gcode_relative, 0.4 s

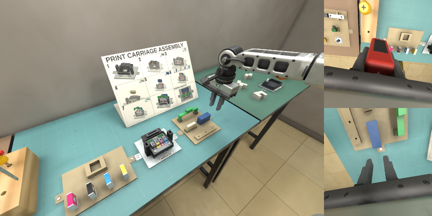R 485 -383 80, 0 0 -100, 96 27 0, 25. L 362 272 267, 0 0 -100, 14 -99 0, 42. Base. Camera 121 -25 452, 73 -23 -65, -30 -95 0

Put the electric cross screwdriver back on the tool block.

T2 G91 G1 X-6.8 Y36.7 Z-15.2 A-0.1 B0.3 C5.1 S31.5
